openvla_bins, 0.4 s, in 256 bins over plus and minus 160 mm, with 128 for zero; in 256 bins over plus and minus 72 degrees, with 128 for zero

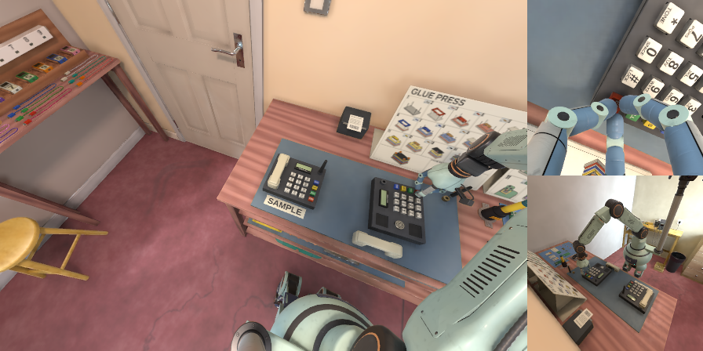R 582 55 701, -1 48 88, -94 -31 16, 6, tips 0 -7 146, 12 7 147, -11 6 147. Base. Camera 1508, 0 -48 -88

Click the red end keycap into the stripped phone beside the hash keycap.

128 134 140 128 128 128 0 128 128 128 128 128 128 128 128 128 128 128 128
